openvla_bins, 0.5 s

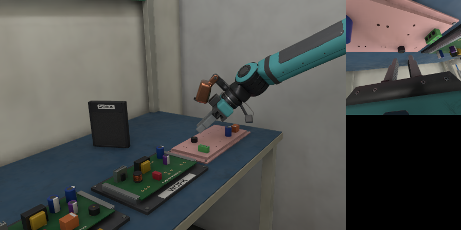R 92 40 999, -69 67 28, -12 28 -95, 28. Camera 391, -4 -96 -28

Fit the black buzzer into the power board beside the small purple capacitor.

127 130 129 128 128 128 66
